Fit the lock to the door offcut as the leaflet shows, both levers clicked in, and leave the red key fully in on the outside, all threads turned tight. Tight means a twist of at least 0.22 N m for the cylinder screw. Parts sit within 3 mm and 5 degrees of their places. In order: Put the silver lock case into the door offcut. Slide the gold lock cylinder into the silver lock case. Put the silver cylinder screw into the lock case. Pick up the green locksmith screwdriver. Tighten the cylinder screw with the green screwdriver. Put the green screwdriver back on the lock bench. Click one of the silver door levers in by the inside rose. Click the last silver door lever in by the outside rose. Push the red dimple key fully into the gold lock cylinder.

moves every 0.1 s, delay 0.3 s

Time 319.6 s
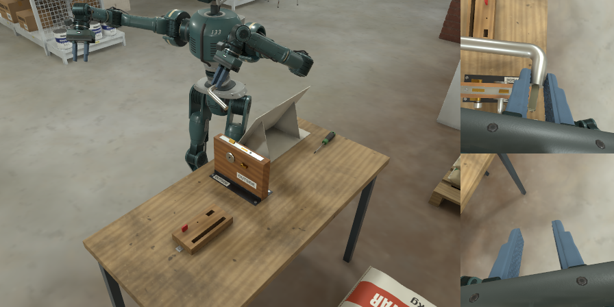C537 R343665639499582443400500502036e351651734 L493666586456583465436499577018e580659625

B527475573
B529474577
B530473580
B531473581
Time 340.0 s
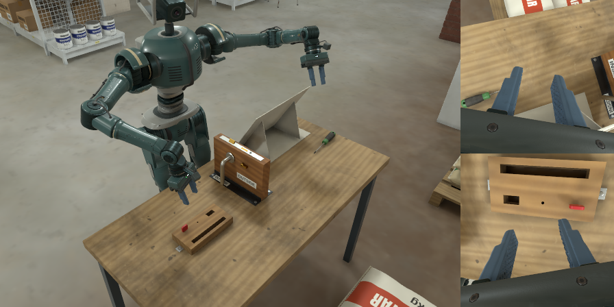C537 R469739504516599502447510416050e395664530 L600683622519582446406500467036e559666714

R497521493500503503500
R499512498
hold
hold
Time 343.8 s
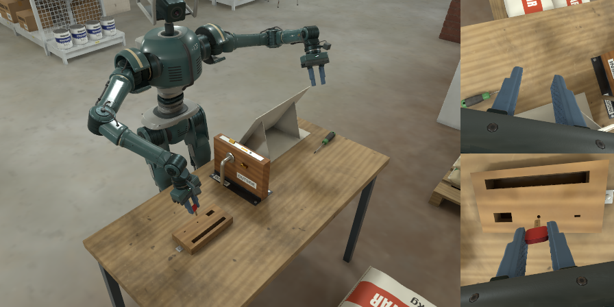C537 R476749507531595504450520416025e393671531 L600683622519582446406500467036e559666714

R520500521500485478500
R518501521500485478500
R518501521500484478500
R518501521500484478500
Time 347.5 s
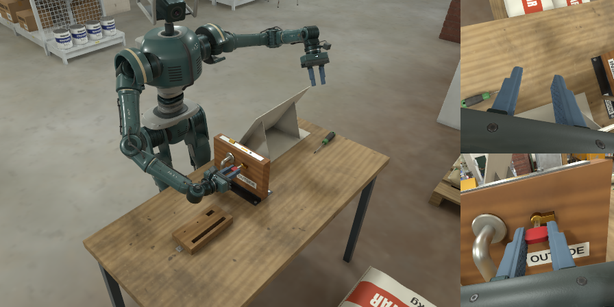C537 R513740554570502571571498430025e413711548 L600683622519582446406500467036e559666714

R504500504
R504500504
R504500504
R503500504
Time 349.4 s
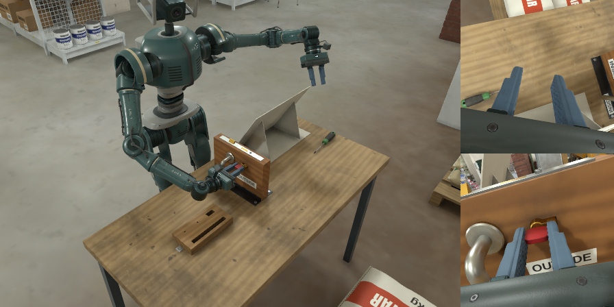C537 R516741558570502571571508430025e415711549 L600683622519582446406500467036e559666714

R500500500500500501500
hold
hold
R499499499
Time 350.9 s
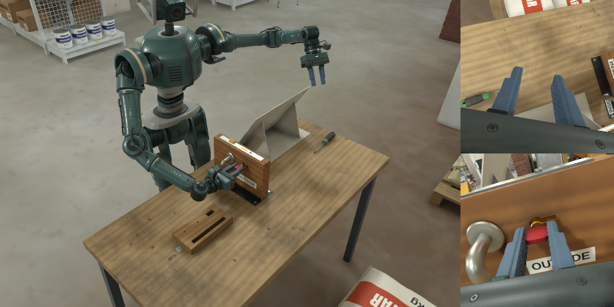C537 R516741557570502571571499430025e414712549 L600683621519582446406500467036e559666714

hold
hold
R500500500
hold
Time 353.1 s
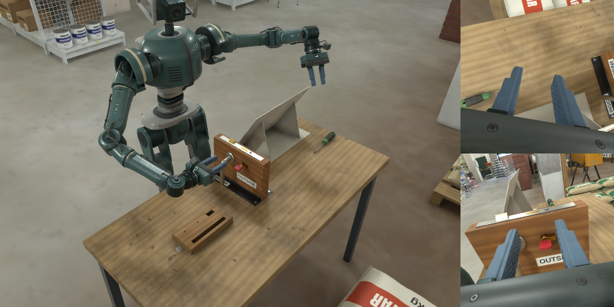C537 R497718539570502571571499430043e397699540 L600683622519582446406500467036e559666714

hold
hold
hold
hold
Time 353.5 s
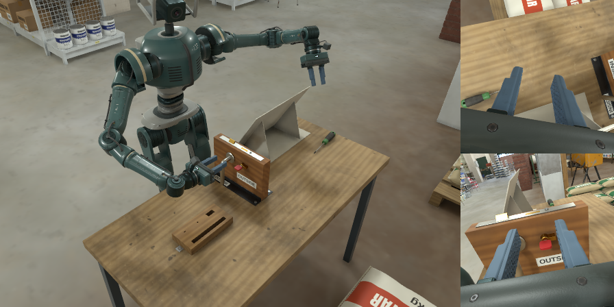C537 R497718539570502571571499430043e398699540 L600683622519582446406500467036e559666714

hold
hold
hold
hold
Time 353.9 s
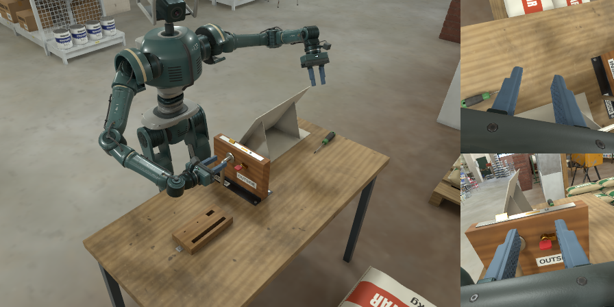C537 R497718539570502571571499430043e398699540 L600683622519582446406500467036e559666714

done
